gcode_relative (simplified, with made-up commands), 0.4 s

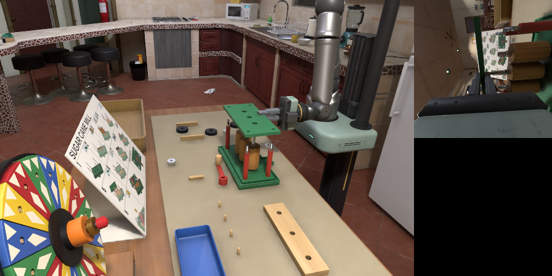R 458 278 200, 100 -1 0, 0 0 -100, 10. Base. Camera 854 1173 592, -20 -87 -45, -98 22 1

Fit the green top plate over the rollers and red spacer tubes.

G91 G1 X-0.6 Y0.4 Z-26.7 A0.0 B0.0 C0.0 S0.0
